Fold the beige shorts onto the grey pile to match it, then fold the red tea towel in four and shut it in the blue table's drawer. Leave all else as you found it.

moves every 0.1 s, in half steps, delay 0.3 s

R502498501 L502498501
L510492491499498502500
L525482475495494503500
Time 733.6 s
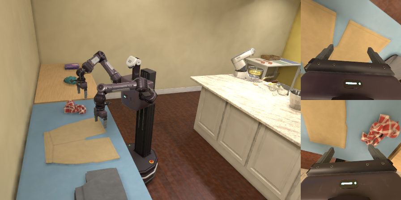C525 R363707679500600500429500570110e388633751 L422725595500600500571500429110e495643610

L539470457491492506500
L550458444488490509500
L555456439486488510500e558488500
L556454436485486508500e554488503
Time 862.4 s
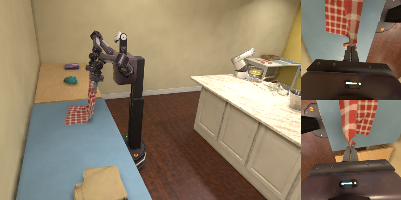C525 R365688744487599495409486462002e364596819 L392688679487599494591514538002e456607635

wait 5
R509522504501500496500 L510520506503500497500
R518546508502500493500 L519544510504500493500
R526564512504500491500 L526564512504500491500
R528574514503500489500 L530576513503500489500
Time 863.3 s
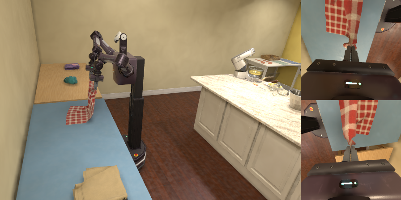C525 R365688744487599495409486462002e364596819 L392688679487599494591514538002e456607635

R530580513503500489500e469532469 L531580515504500491500e466520494
R531582515504500493500e472532464 L531580515504500493500e466522494
R531582515503500495500e470538462 L532580513503500495500e467542490
R530580513501500496500e472544464 L530580513501500496500e463560483
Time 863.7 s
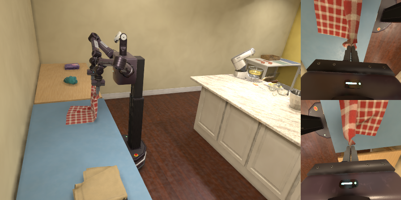C525 R370702746494600497408493462002e358602815 L397702681494600497592507539002e451612633

R528580512e472548462 L526582512501500498500e465570484
R521582509500500498500e474552461 L519582510501500498500e473576484
R504582501e477554465 L505582503e477574489
R486582495500500498500e476570477 L486580495e478572493
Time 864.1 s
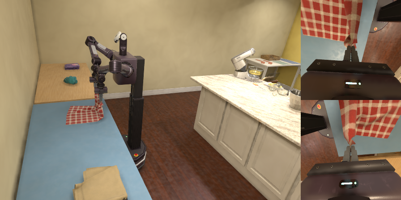C525 R376720749499600500408499461002e352610806 L404721684499600499592501539002e443620630

R475580492e474584494 L477578491e480560501
R473576492500500500500e480590501 L473576492e475544506
R478558495e488570503 L480558493
R487536497e495544503 L486536495
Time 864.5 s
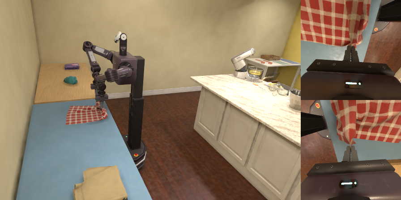C525 R377739749500600500408500461002e346623798 L404739684500600500592500539002e437637628

R496516499e497524505 L496516499
hold
hold
hold
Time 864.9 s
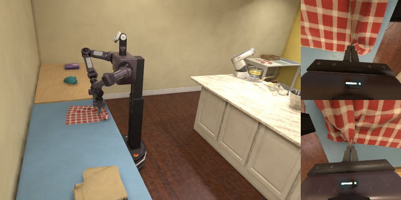C525 R372753747500600500408500461002e343639799 L399753682500600500592500539002e433644629

R500494502500500500527 L500494502500500500527
R500490502 L500490502
R502490501 L502490501
R502490501 L502490501
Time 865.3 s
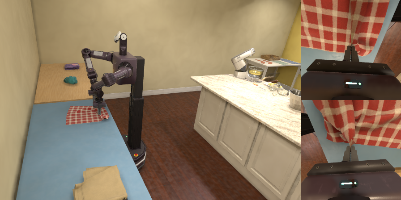C525 R372753747500600500408500461002e343640799 L399754682500600500592500539002e432645629

R502490500 L500490502
R502490500 L500490502
R500492502 L502490501
R500490502 L500490500500498500500
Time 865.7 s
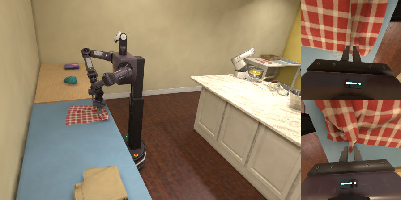C525 R372751747500600500408500461024e343638800 L399752682500600500592500539018e433644629

R496486501500498500500 L493486498500490500500
R489482499500496500500 L486482493500482500500
R481476497500494500500 L479476489500472500500
R476472496500492500500 L474470486500466500500
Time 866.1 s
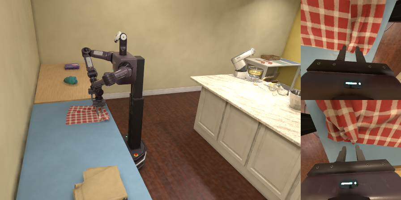C525 R372749747500600500408500461029e343637800 L399750682500600500592500539029e434643629

R474468494500492500500 L471468485500464500500
R476468496500492500500 L469468485500464500500
R476470496500492500500 L471470485500464500500
R476470496500492500500 L471470485500464500500
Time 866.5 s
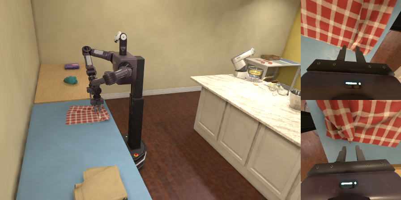C525 R368745746500600500410500457029e344634802 L394745679500600500582500557029e435641628

R476468494500492500500 L469468485498464500500
R474470494500492500500e507476502 L471470485498464500500
R470478495500492500500 L467478484500464500500e485488508
R469486493500492500500 L463486483500464500500
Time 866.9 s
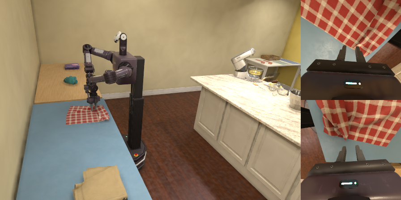C525 R362738744500600500413500451029e345629805 L387738676500600501563500578029e436639628

R469494493498492500500 L463494485500464500500
R474502494500490500500 L470502487500464500500
R474506494500490502500 L470506487500462500500
R474510494500492502500 L467508485500464500500
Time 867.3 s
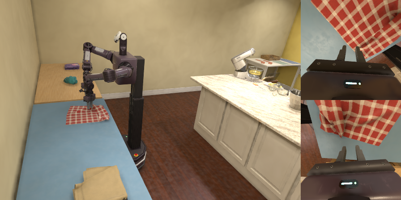C525 R355733742500600500416500446029e346625805 L379733671500600500539500592029e433636629

R471512493500492500500 L466510486498464500500
R469512493500492500500 L464512486498464500500
R467512494498492500500 L464514486500464500500
R469514493498490500500 L463512485500464502500
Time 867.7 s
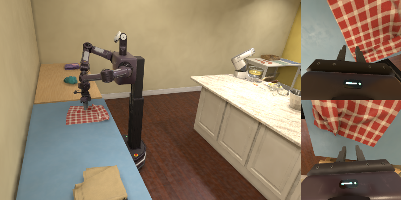C525 R349734741500600500420500440029e346625804 L372734668500600501511499599029e429638631

R469514493500490500500 L465512484500464502500
R469514491500492500500 L465514484498464500500
R469512491500492500500 L463514485498464500500
R469512493500490502500 L464512486500464500500
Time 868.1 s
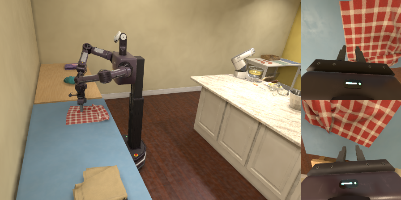C525 R341737739500600500424500435029e345627802 L363737664500600500482500598029e424641633

R469514493500490502500e497522486 L465512484500464500500
R469514493500492500500e495528489 L465512484500464500500e470510522
R469512491498492500500e498520482 L464512486499464502500
R467512492498492500500 L463512485499464502500
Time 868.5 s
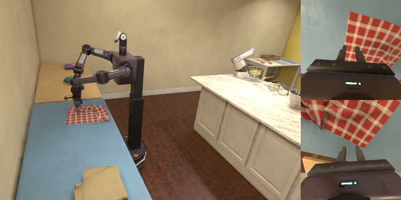C525 R334741737500600500429500429029e345629798 L355741661500600500455500589029e419644636

R469514493500492500500e499522480 L465514484500464500500
R469514493500490500500e498528484 L463512485500464500500
R469512491500490500500e499526480 L464512486500464500500
R469512493500492502500 L466512486498466500500
